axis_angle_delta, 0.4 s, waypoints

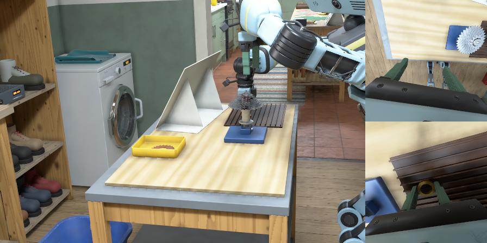R 528 -202 46, -1 1 -100, 1 -100 -1, 41. L 451 199 329, -1 0 -100, -17 -99 0, 89. Base. Camera 250 1713 640, 27 -91 -30, -96 -26 -5

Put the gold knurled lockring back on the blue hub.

right position: -0.3 2.9 12.5; rotation: 0.01 -0.01 1.00 23.9; gripper: 3.2
left position: 0.0 0.0 0.0; rotation: 0.81 0.42 0.41 0.1
base: 0.0 0.0 0.0
